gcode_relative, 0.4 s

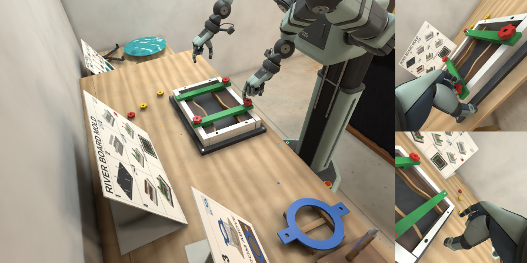R 504 -199 173, 1 1 -100, 100 -1 1, 38, tips 13 5 104, 13 74 105, 5 37 62, -8 33 55. L 395 37 96, 0 0 -100, -100 -1 0, 36, tips 13 -9 105, 14 -77 105, 6 -37 62, -8 -34 55. Base. Camera 856 707 681, -23 -69 -69, -92 38 -7

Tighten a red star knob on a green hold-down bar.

T1 G91 G1 X-1.1 Y0.9 Z0.7 A0.0 B0.0 C0.0 S37.7
T2 G91 G1 X-2.5 Y27.0 Z-0.2 A0.0 B0.0 C0.0 S36.5
T2 M100 (thumb) -0.9 1.8 0.0
T2 M100 (index) -0.4 -1.0 -0.4
M100 (base) -0.1 -0.2 0.0
